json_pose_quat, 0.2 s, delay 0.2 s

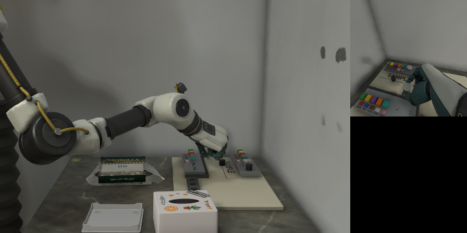R 569 -405 68, 44 39 -81, 67 -74 1, 9, tips 15 30 124, 16 65 125, 6 43 69, -10 41 61, -22 40 56. Camera -384 -1154 411, 72 67 -19, 68 -73 1
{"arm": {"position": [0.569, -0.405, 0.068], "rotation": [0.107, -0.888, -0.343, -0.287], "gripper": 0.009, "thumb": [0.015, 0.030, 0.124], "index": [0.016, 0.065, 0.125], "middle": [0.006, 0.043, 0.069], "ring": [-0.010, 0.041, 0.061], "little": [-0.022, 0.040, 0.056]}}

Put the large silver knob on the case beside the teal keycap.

{"arm": {"position": [0.548, -0.362, 0.062], "rotation": [0.109, -0.887, -0.344, -0.288], "gripper": 0.000, "thumb": [0.015, 0.034, 0.124], "index": [0.015, 0.062, 0.124], "ring": [-0.010, 0.041, 0.062], "little": [-0.021, 0.040, 0.056]}}
